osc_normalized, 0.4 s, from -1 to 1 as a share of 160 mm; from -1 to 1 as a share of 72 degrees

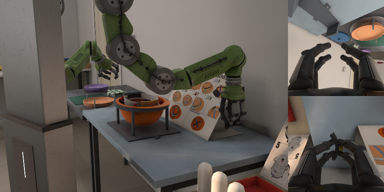R 467 -447 927, 1 -1 -100, 40 92 -1, 4, tips 18 -10 145, 18 10 146, -18 10 146, -18 -10 146. L 549 317 1035, 74 19 -64, -37 91 -16, 25, tips 18 20 147, 18 -21 147, -18 -21 147, -18 21 146. Base. Camera -635 -941 1293, 74 64 -22, 65 -76 -2

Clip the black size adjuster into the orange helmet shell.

[-0.133, 0.573, 0.210, 0.000, 0.000, 0.000, 1.00, 0.000, 0.000, 0.000, 0.000, 0.000, 0.000, 0.000, 0.000, 0.000, 0.000, 0.000, 0.000, 0.000, 0.000, 0.000, 0.000, 0.000, 0.000, 0.61, 0.000, 0.000, 0.000, 0.000, 0.000, 0.000, 0.000, 0.000, 0.000, 0.000, 0.000, 0.000, 0.000, 0.000, 0.000]
